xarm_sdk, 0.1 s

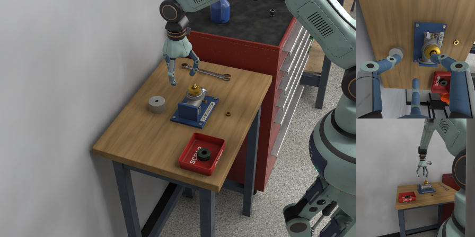R 491 -268 159, 0 -2 -100, -57 82 -2, 71, tips 0 -43 146, 38 22 146, -38 22 147. Base. Camera 538 982 1054, -2 -75 -66, -100 7 -5
arm.set_servo_cartesian([490.9, -268.3, 159.0, -178.9, -0.6, -145.6])
arm.set_gripper_position(427)
arm.move_thumb(0.0, -43.0, 146.2)
arm.move_index(37.9, 21.9, 146.5)
arm.move_middle(-38.2, 22.3, 146.6)
base.move(0.0, 0.0, 0.0)

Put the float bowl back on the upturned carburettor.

arm.set_servo_cartesian([529.7, -276.4, 137.0, -179.1, -0.1, -143.6])
arm.set_gripper_position(430)
arm.move_thumb(0.0, -43.1, 146.8)
arm.move_index(38.2, 21.5, 146.9)
arm.move_middle(-37.7, 22.3, 147.0)
base.move(0.1, 0.0, 0.0)
